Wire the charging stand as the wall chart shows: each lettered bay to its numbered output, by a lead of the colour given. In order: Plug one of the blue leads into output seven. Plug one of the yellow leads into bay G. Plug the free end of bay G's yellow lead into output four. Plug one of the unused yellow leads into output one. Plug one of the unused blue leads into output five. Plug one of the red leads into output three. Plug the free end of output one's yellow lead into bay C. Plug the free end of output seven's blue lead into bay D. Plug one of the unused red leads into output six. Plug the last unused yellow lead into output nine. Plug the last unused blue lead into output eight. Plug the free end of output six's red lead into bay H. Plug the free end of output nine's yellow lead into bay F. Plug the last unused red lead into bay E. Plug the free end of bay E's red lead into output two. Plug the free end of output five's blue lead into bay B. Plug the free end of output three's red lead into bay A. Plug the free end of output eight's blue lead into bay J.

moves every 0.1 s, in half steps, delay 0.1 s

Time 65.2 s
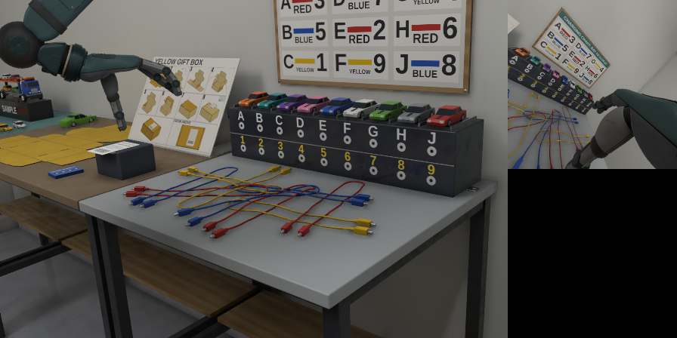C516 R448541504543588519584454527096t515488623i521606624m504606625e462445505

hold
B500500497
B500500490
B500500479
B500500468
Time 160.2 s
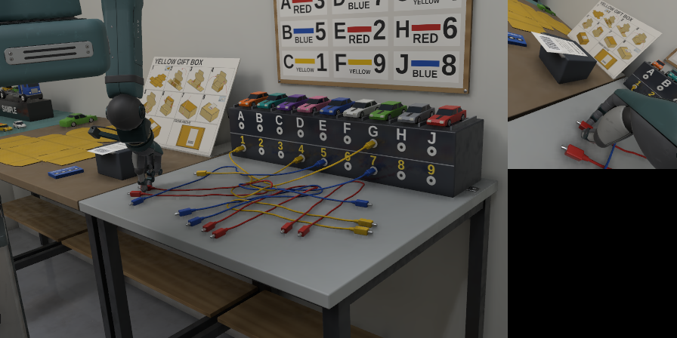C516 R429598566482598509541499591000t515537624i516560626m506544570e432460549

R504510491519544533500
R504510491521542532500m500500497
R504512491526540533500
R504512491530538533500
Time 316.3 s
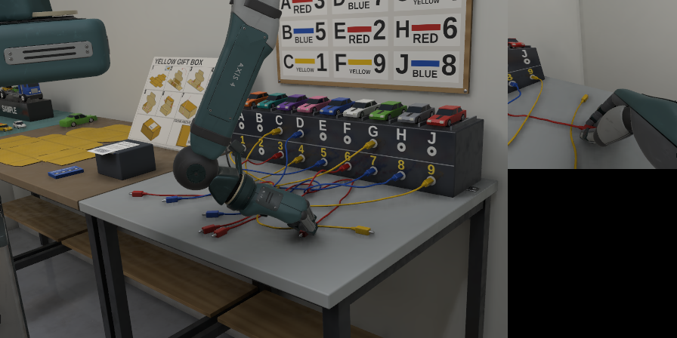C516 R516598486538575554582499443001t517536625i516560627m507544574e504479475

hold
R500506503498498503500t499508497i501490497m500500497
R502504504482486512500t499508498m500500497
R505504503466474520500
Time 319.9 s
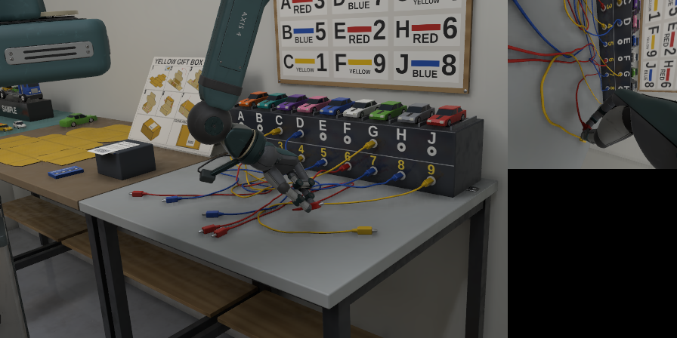C516 R519588490554577465555500584000t514536625i516558626m507545563e500459489

hold
R500500500
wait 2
R518484520487486505500
R536468535473470508500
R547460545465462507500t503515495i503485495
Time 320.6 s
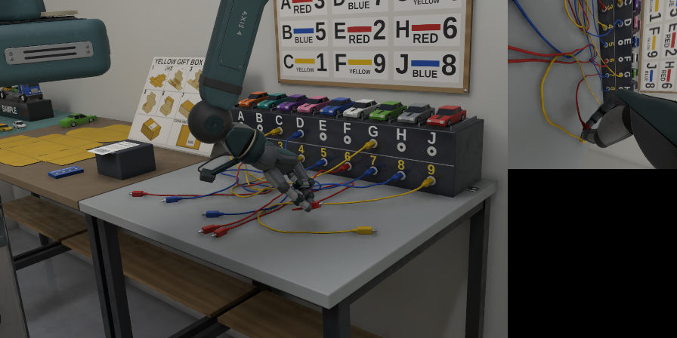C516 R520587491554576464552503585000t514536625i516558626m507545563e499457490

R545462547464462509500t503518493i503482493
R549462549464462509500t503520492i503480492
R550466550467462509500t504523491i504477490
R552474551468460507500t504525490i505475489
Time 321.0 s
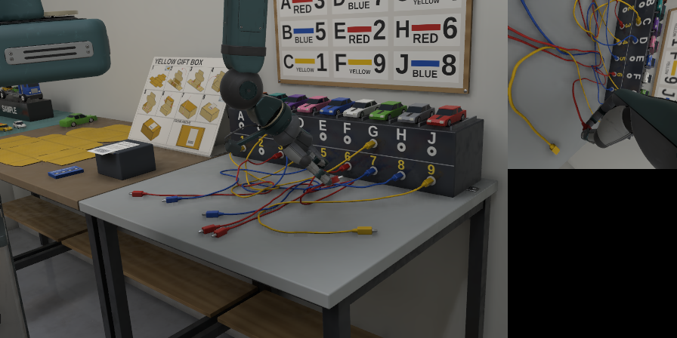C516 R530579500560570461527528592000t514536624i516557626m507545563e494443494

R554480552468460507500t505527488i506473487
R554488555470460508500
R556492556470458508500i505473487
R555498554470458508500
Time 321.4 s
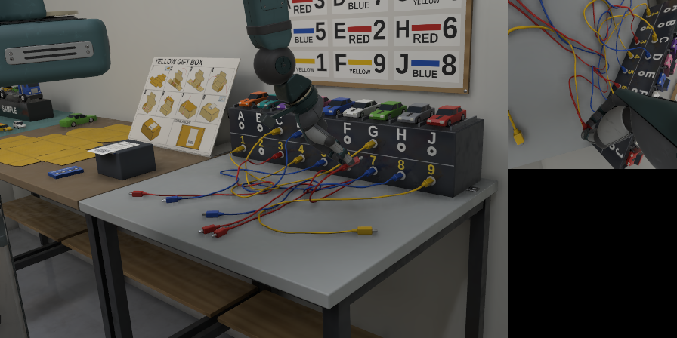C516 R541574511568564464499550587000t515537624i516557626m507545563e490438497

R557500555471458509500
R557502555473458510500
R557502555474458509500
R553506554478462507500
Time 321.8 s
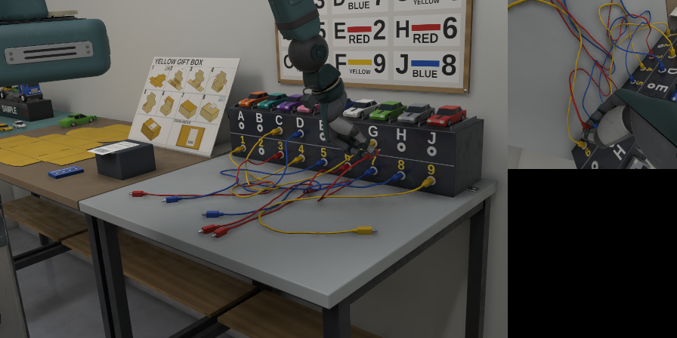C516 R553574522573562473471565570000t515537624i517557626m507545563e490442501

R549510549484470506500
R540512540490482503500
R530512531497492500500
R515508518
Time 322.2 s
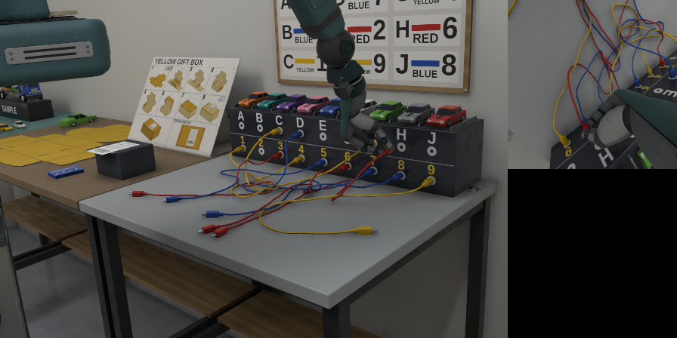C516 R563575531575563481455571554000t515537624i517557626m507545563e492451504

Rt505524490i504476489
Rt504516494i502483493
Rt504513496i502486495
R502500501499500502500t503513496
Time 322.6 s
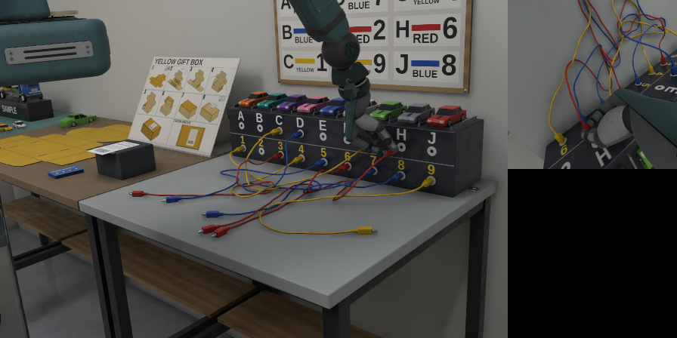C516 R566577534576563482454571553000t515537624i516557626m507545563e492454505

R505498503495500511500
R510498507490500518500
R509498509492500514500
R507500507
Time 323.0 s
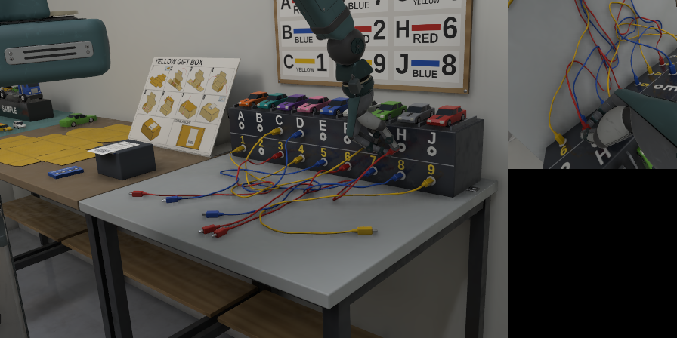C516 R566577535572567480449570550000t516536625i516557626m507545563e493456505

R507498507
R507500507
R510500507499500502500
R508500506499498502500
